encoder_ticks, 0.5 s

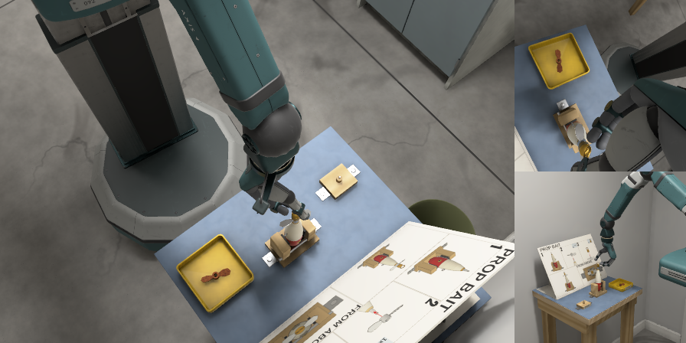R joints -10 45 100 35 161, 589 95 185, 52 30 -80, -69 -40 -60, 21, tips 16 8 125, 20 43 118, 5 44 116. Torso joints 869. Camera 821 -71 1022, -35 18 -92, 50 87 -2
1929,2556,3187,2448,3875,21,16,8,125,20,43,118,5,44,116,869

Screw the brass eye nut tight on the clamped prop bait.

1980,2594,3106,2492,3220,21,16,8,125,21,44,118,5,44,116,869
